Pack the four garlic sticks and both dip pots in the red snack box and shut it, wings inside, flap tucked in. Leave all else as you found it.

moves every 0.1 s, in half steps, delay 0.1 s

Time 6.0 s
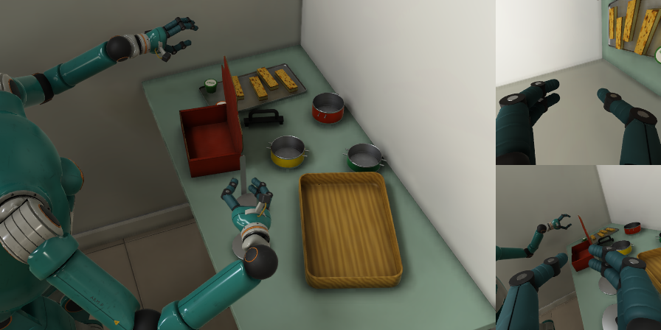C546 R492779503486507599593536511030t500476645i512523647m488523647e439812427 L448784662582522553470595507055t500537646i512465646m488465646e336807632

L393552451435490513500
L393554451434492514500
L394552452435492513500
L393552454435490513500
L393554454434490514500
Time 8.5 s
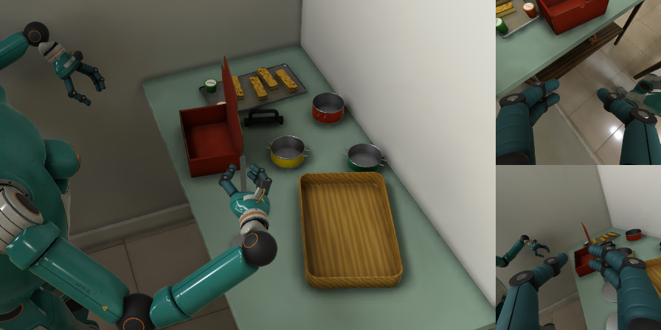C546 R492768503485507599593536511030t500476645i512523647m488523647e436797427 L377811629560576477463502407055t500537646i512465646m488465646e278790613

hold
hold
hold
B504500494
B513499481
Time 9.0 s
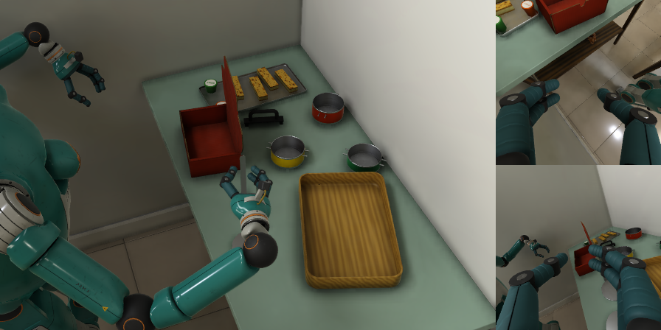C546 R492768503486507599593536511030t500476645i512523647m488523647e436797427 L377811629560576477463502407055t500537646i512465646m488465646e278789613

B524498464
B533497449
B540497438
B543496434
B543496435
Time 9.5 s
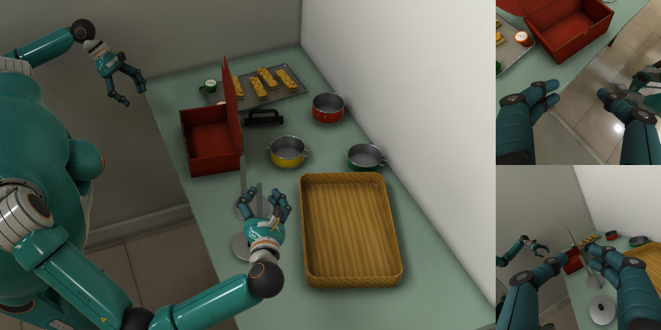C546 R505768483503507600593536495030t500476645i512523647m488523647e437797419 L413811627556576467447502415055t500537646i512465646m488465646e307789626

B539497440
B531498451
B521498466
B510499483
hold
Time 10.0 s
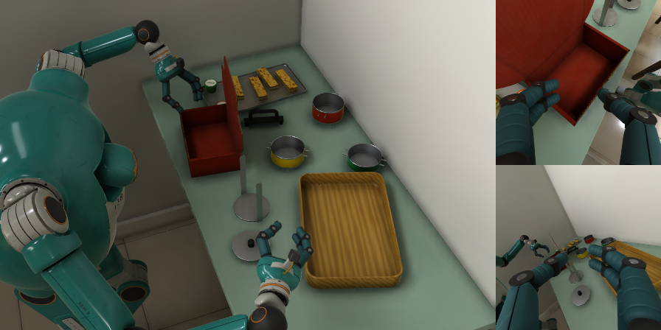C546 R516769459521507598591536478030t500476645i512523647m488523647e436797407 L452811617548577458433502426055t500537646i512465646m488465646e351789636

hold
hold
hold
hold
hold
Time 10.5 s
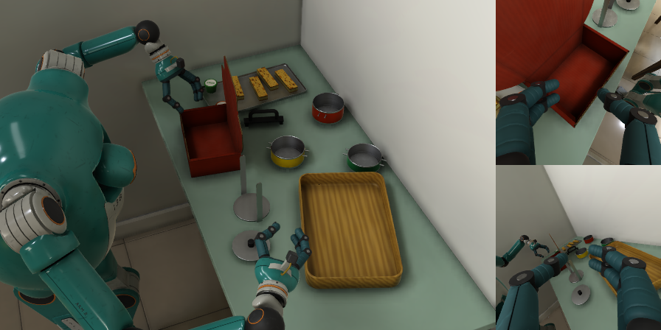C546 R515768459521507598591536478030t500476645i512523647m488523647e436797407 L451811617549576458433502426055t500537646i512465646m488465646e352789636

hold
E504499
E523496
E554490
R500500500 E587483
E610479
E616478
